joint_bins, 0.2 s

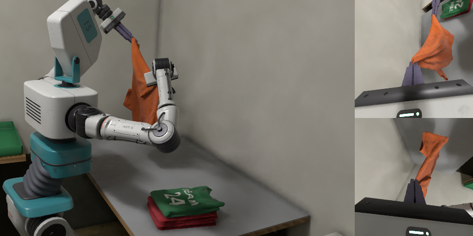R joints 93 70 -46 122 111 -63 -13, 428 -141 436, 53 72 -44, -84 43 -32, 2. L joints 125 35 -51 78 98 -103 -42, 472 149 594, 60 -48 -65, -75 -4 -66, 3. Torso joints 317. Base. Camera -509 -1384 725, 62 74 -27, 78 -63 8

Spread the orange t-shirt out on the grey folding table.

106 140 127 140 130 157 118 4 140 116 121 123 117 123 125 0 128 128 128 128
